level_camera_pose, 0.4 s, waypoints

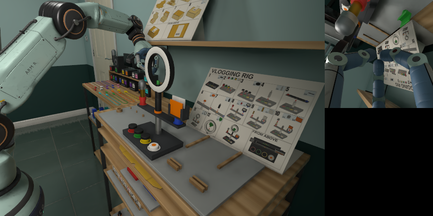R -44 122 777, 38 77 -52, 80 0 60, 7, tips 0 -13 144, 9 5 143, -10 5 143. Base. Camera 1195, 0 35 94, 100 -1 0
R489531444538577448580500560007t500500500i500500500m500500500 B500500500

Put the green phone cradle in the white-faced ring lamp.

R499563453551552432580500560024t500493503i509505504m492504504
